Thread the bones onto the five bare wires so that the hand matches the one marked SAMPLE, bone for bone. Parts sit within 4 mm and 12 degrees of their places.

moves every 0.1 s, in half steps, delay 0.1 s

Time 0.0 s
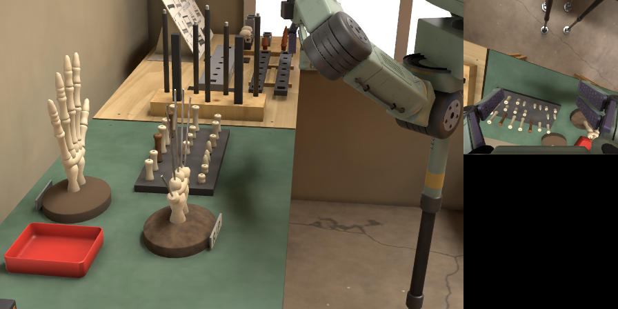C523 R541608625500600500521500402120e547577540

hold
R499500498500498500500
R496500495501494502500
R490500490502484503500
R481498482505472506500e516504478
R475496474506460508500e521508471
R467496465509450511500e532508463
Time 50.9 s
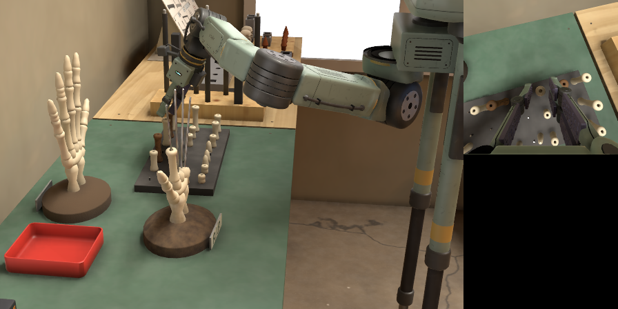C523 R461645647456588518538500593030e520596552

R500542500
R501528502
R500514500
hold
R500502500
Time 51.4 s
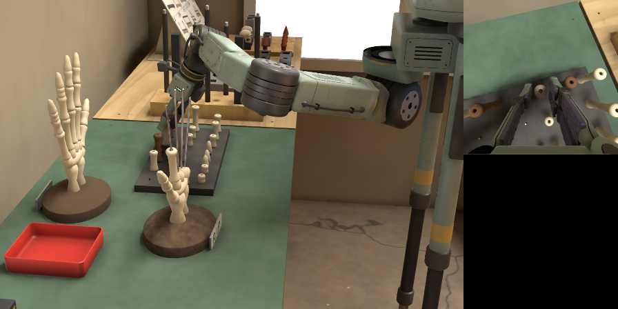C523 R461654647457588518538500593030e519600552

R500500500501500502480
hold
R500500500500500500500
hold
hold
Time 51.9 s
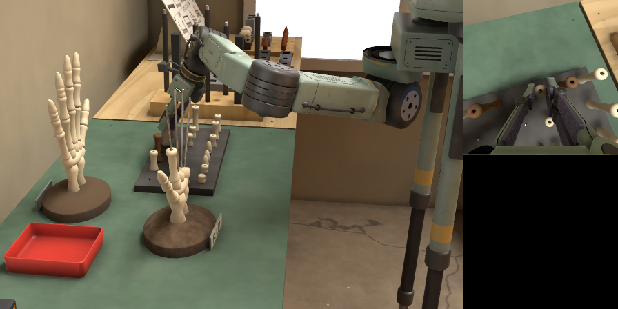C523 R461655647456588518538500593019e519600551

hold
R500498500
R502486499
R500468497
R501448494
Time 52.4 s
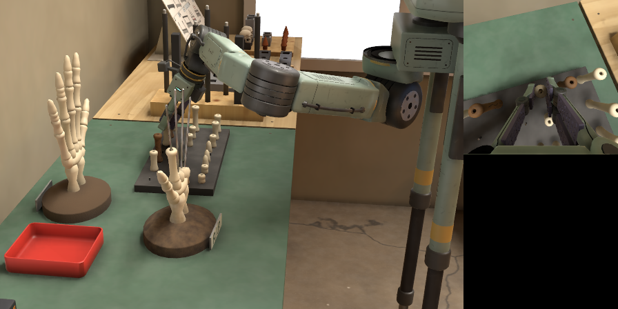C523 R461654647456588518538500593018e519600551

R500436487
R501422472500496500500
R501414456
R503414442502494499500
R501420433502494499500
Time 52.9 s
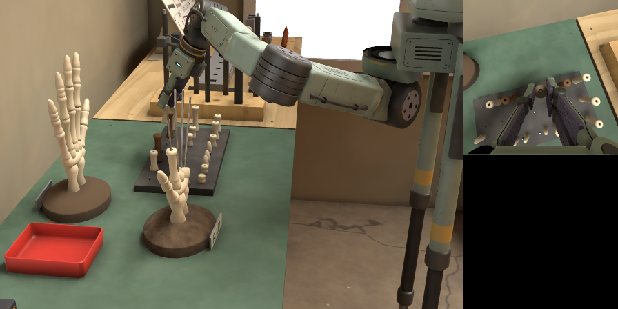C523 R461635641456588517536500593018e524593548

R502426425502494499500
R503430419500494500500
R503434416500492500500
R503436416502492499500
R503440414500492497500
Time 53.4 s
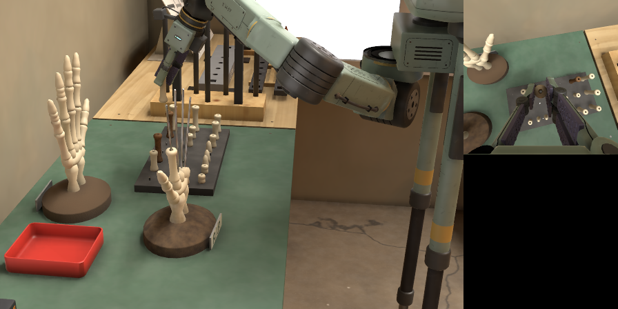C523 R462617623455588517532498595018e537588539

R504444411499492498500
R504446411500492500500
R504446408502492499500
R504448405502492499500e534502481
R504452405500492500500
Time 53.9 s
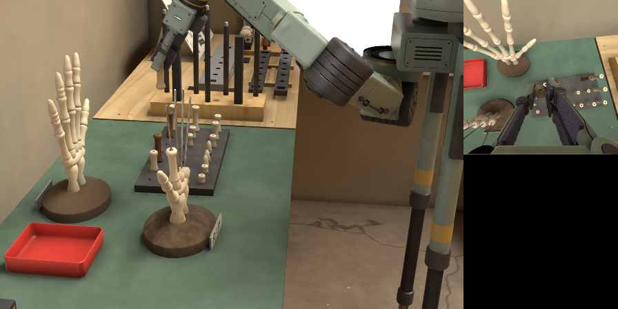C523 R463601599455588514525497597018e548587532

R506456407500492500500
R506454404500494500500
R508456403500494500500
R509458401500492500500
R509462401500492500500
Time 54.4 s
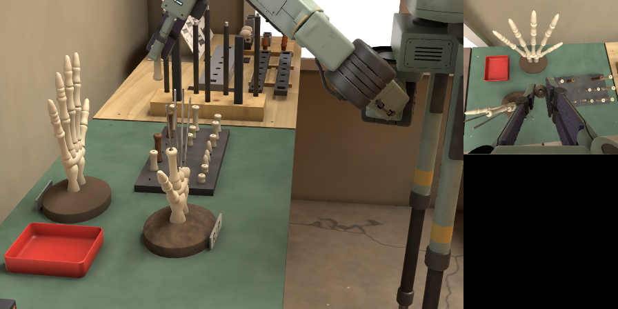C523 R464588574454588513519495598018e557586528

R509466401500494500500
R511472407500494500500
R512478415
R511488433
R511496453
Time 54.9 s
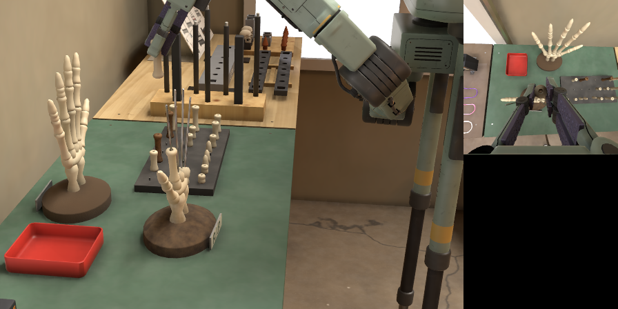C523 R467579548454588511513494599018e562585527

R509500473
hold
hold
hold
R516502500502498499500
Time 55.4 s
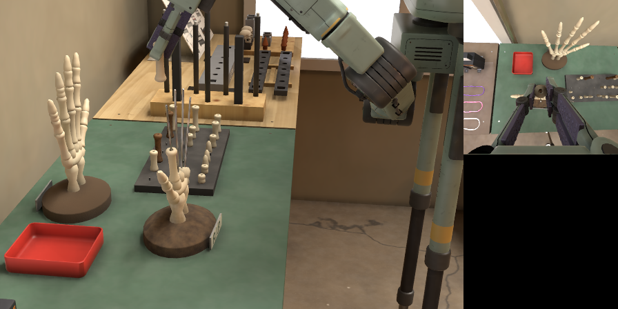C523 R469578539454588511513495599018e564585526

R532504498
R530506497
R522510498
R510512500
R503514500
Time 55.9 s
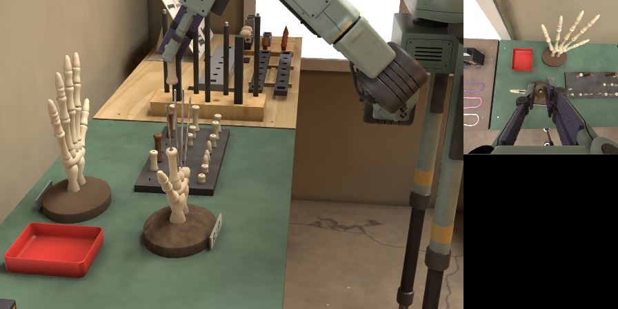C523 R475579539454588511512494599018e569587524

R500516500
R501520502499500498500
R501532502
R501546502
R500562503
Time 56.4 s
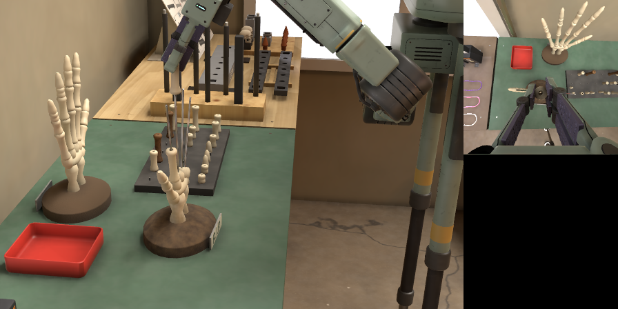C523 R475585539455589510512495599017e570590522

R501580504
R501592504e517566476
R502600506
R502596506
R502588506
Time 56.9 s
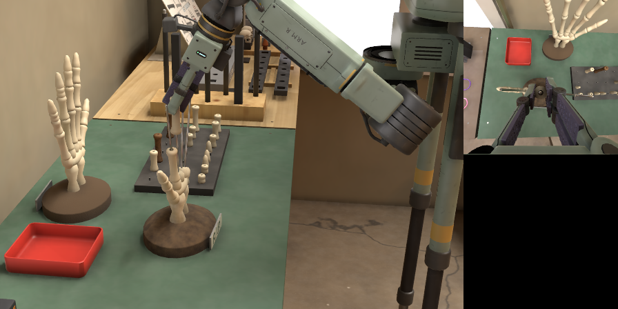C523 R475604540454588510512495599017e575604517

R502570506
R501554504
R502530503
R501514502
hold
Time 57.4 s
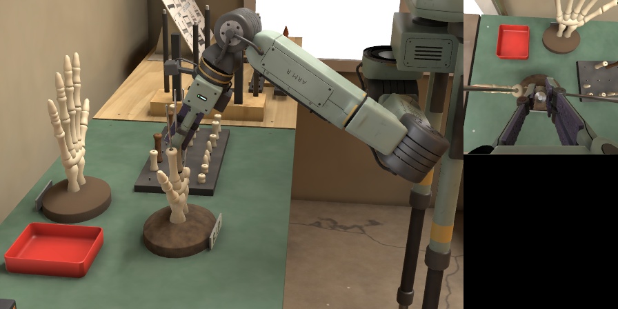C523 R476623541454588510512495599017e579615514

hold
hold
R500500500
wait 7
R500500500500500500510
R500500500500500500507
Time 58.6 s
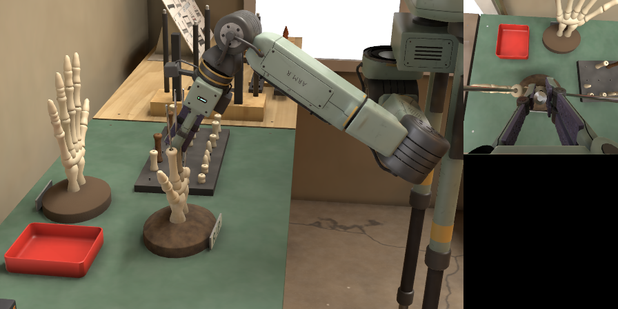C523 R476624541455588510512495599017e579615514

hold
hold
R500496500
R502478499
R503456498
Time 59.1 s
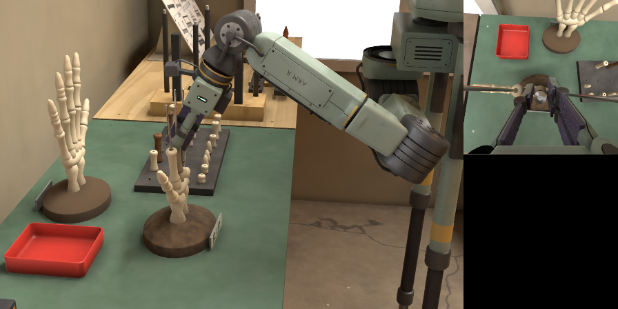C523 R476623541455589510512494599024e579615514

R502434496
R500420497
R499404496
R499396496
R498394504
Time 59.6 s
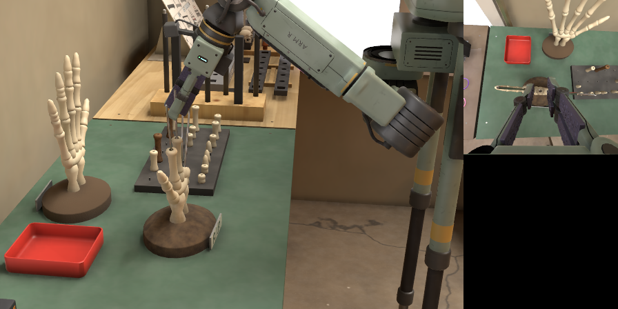C523 R476606540455589510512494599024e575604517

R499408524
R500446561498502501500
R501480596498504501507
R500506610498504501500
R500516610500504500500
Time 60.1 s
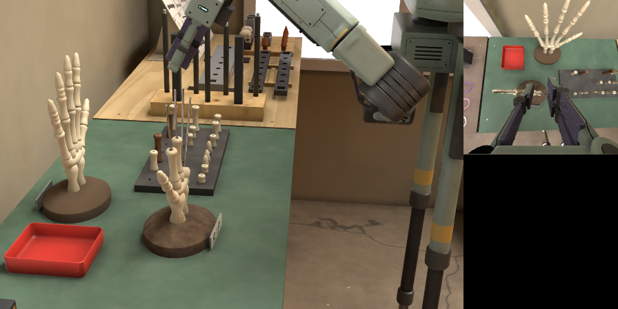C523 R476587555454588510514495599028e570590522

R502522613500506500500
R503526607500508500500
R501530608500508500500
R501532608500506500500
R503534607500506500500e459492519
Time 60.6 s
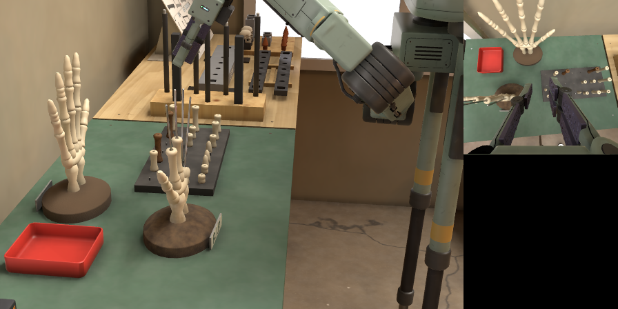C523 R476593584455588512519496598031e563587525

R503534607500508500500e453492521
R501536606500508500500e437508524
R501538606500508500500e428514528
R501542606500508500500e435506533
R501542601498508501500e430510540
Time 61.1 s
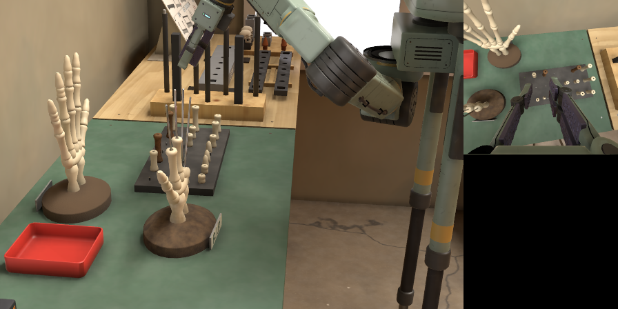C523 R477603612456589514525497597031e548586532

R502544603500508503500e423518545
R502546600501506502500e434508549
R502546600500506500500e438502554
R504548599500508500500e428522561
R502554597500508500500e431524564
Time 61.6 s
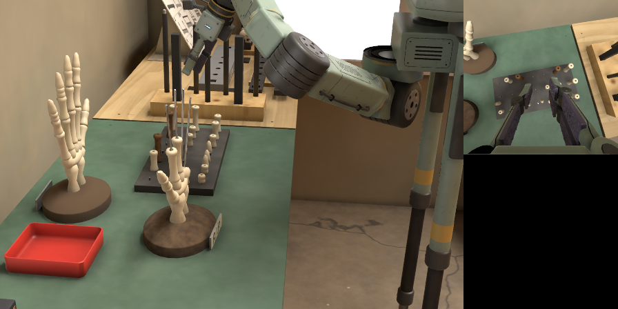C523 R478615640456588516531499595031e530588545

R501558596500506500500e442514566
R502558590498506501500e454504564
R501564586e457510565
R501568573501504502500
R501568560501504502500
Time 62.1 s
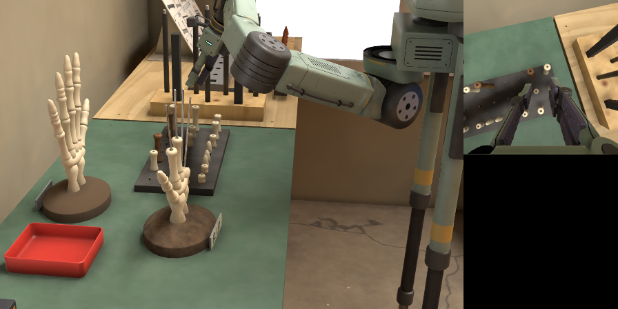C523 R478632664457589517536500593031e515591563

R501558537
R499546518
R499526506
R500508500
hold
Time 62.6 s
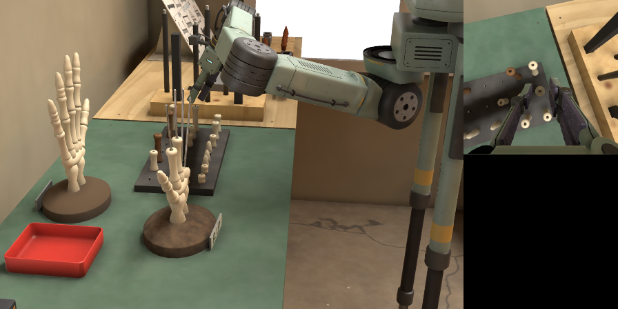C523 R478644672456588518537500593031e509596571

hold
R499520498500502500500
R497538500
R497546500
R500544500
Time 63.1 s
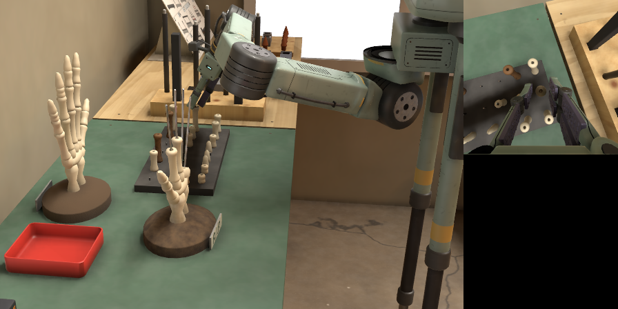C523 R478649671456588518538500593031e509598570

R500530500
R500516500
hold
hold
R500500500500500500479
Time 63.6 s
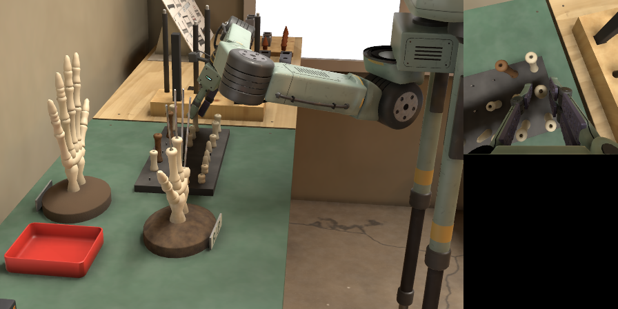C523 R478655671456588518538500593031e508601570

hold
hold
hold
hold
hold
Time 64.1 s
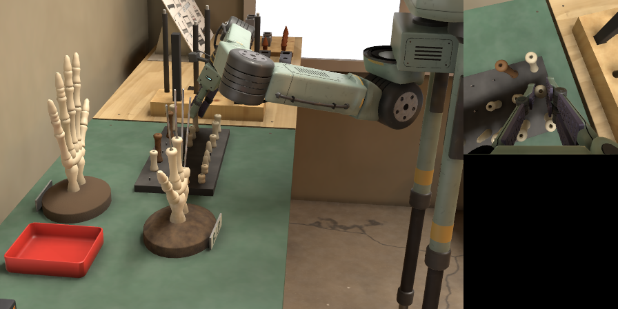C523 R478655671456588518538500593019e508601570

R500498500
R500484500
R502468499
R499450493
R498436484
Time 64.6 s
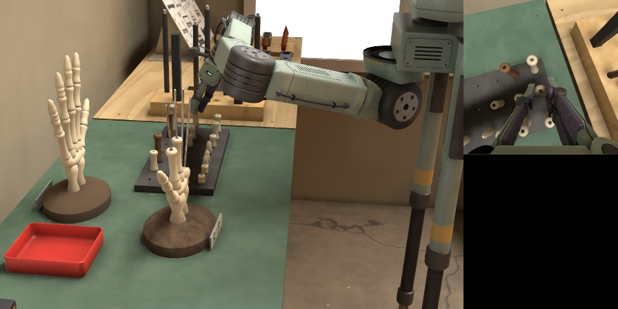C523 R478651671456588518538500593018e509599570

R497424467
R495416451497502500500
R493418437
R493424429494502499500
R493428419
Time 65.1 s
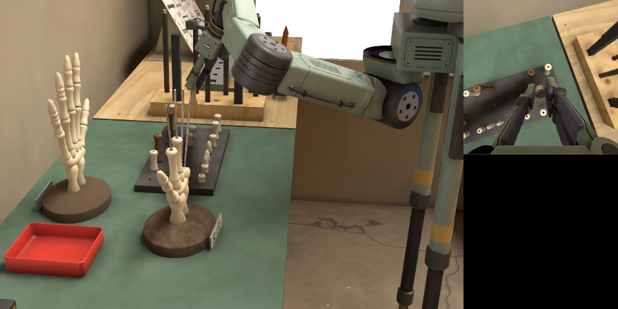C523 R477632661457588518539501592018e515592562

R493434417496502501500
R492438412496502501500e539500449
R491440411494502499500
R491446408494502499500
R493448407493502501500
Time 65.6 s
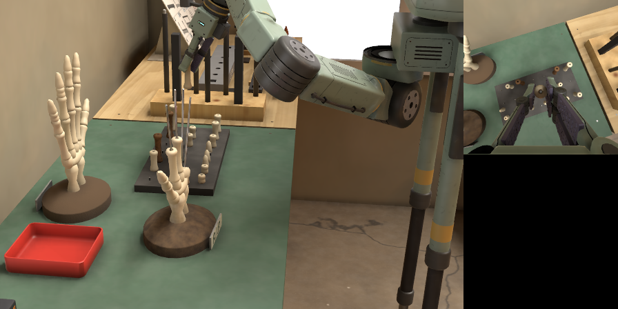C523 R475614639457589515541504591018e526590548

R492450405
R492450405496502501500
R493454404496502501500
R495456402493502501500
R493458404
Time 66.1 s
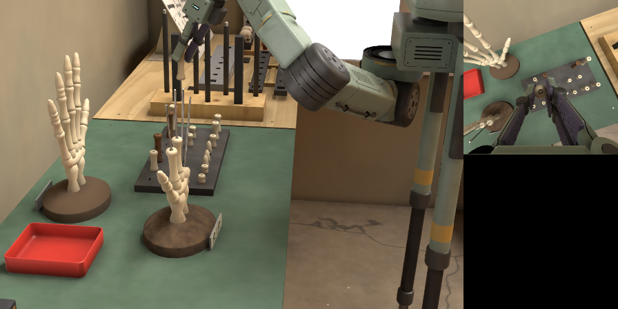C523 R473599611456589513543509590018e538590537

R494458401496500501500e533506477
R494460401496502501500e544494475
R494462398496502501500e555478480
R497464398496502501500
R498470400496500501500
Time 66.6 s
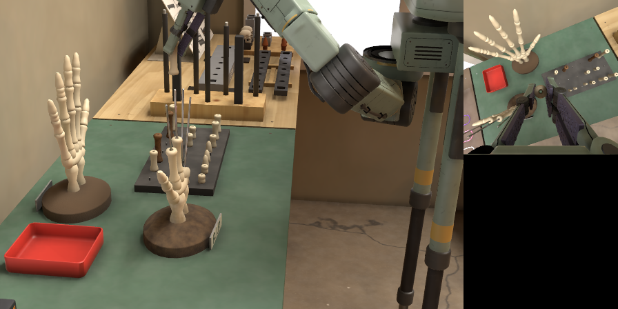C523 R472588584456589510545512589018e550589530

R499474404496500501500
R500480416496500501500
R504490431e531494488
R506498447e538486490
R505500471e526490495
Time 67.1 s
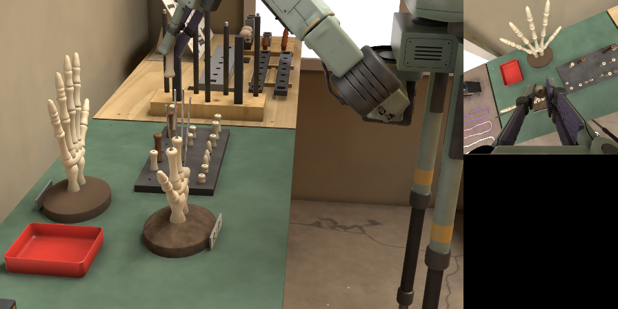C523 R472583562456589508545514588018e558589526

Re510496500
hold
hold
R518500494
R536500487
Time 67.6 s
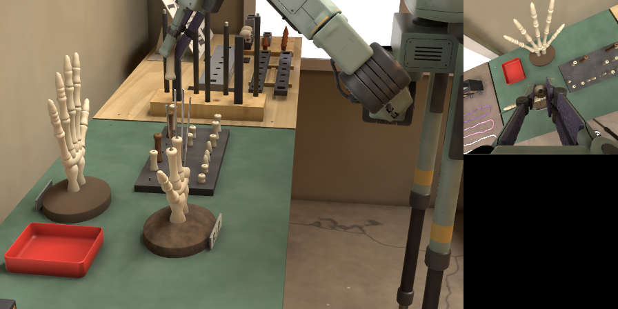C523 R473583559456589508545515588018e562587526

R535504486
R521510488
R509514493
R502514496
R499514498
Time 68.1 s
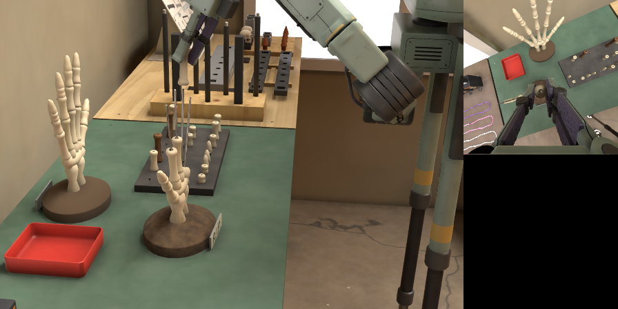C523 R479585556455589508545515588018e567590523

R499518498
R499528496
R499542493e521516488
R497560490e536514487
R499572488
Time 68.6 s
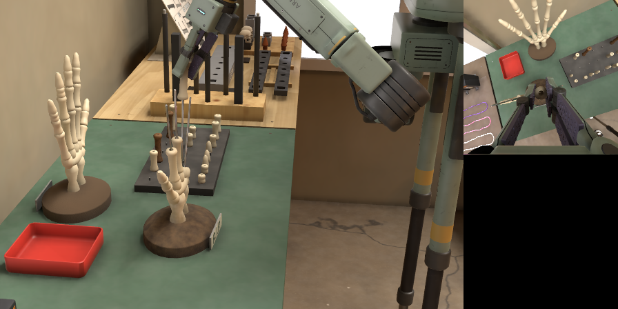C523 R478593555456589508545515588017e570593521

R497582487
R499592486
R499590486
R500580487500500500504
R500564490
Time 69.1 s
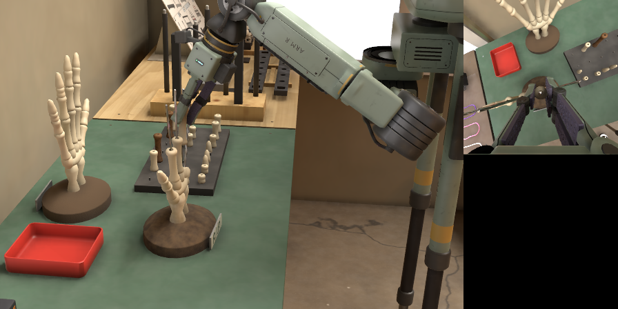C523 R478616552455589508545515588017e576605516

R499548493
R499528496
R500514497
hold
hold
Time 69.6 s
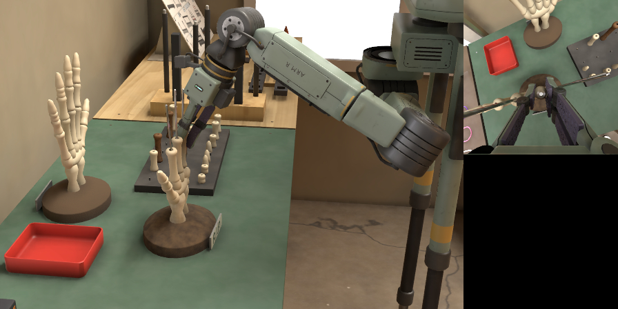C523 R477625550455589508545515588017e579612515

R500500500500500500510
R500500500500500500506
hold
hold
R501496502
R502482503
